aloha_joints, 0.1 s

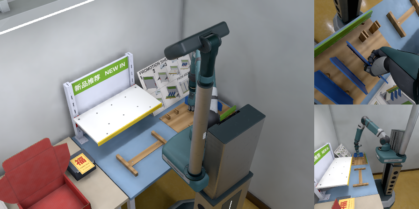R joints 37 47 108 25 -138, 414 -313 86, 11 -59 -80, -15 78 -60, 0, tips 19 59 115, 22 62 91, 5 64 95. Torso joints 706. Base. Camera -626 809 1466, 58 -45 -68, -62 -79 0
[0.652, 0.823, 1.887, 0.432, -2.409, 0.00, 0.019, 0.059, 0.115, 0.022, 0.062, 0.091, 0.005, 0.064, 0.095, 0.706, 0.000, 0.000, 0.000]

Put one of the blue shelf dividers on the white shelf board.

[0.652, 0.812, 1.889, 0.444, -2.409, 0.00, 0.020, 0.068, 0.109, 0.022, 0.061, 0.092, 0.005, 0.062, 0.096, 0.706, 0.000, 0.000, 0.000]
